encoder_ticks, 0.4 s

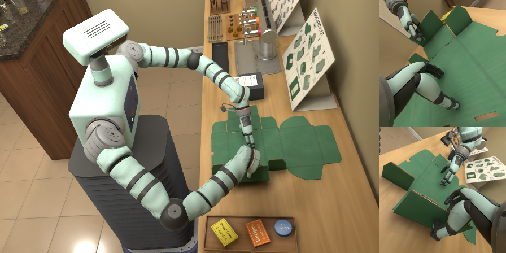R joints 51 49 -46 92 106 -76 -14, 503 -155 70, -2 -5 -100, 25 97 -6, 29, tips 13 10 91, 13 67 91, 5 37 62. L joints 58 38 -63 83 95 -56 -14, 502 44 14, 1 0 -100, -25 97 0, 70, tips 13 2 105, 18 -82 105, 4 -79 104. Torso joints 256. Base. Camera 490 -917 1116, -15 69 -71, 98 4 -18
2633,2609,1527,3089,3250,1184,1885,29,13,10,91,13,67,91,5,37,62,2714,2475,1336,2998,3134,1407,1890,70,13,2,105,18,-82,105,4,-79,104,256,0,0,2048

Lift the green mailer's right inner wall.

2799,2531,1385,3047,3236,1020,2107,29,13,11,90,13,68,91,5,37,63,2706,2469,1335,2985,3136,1411,1875,73,13,3,104,18,-82,105,4,-82,105,256,0,0,2048
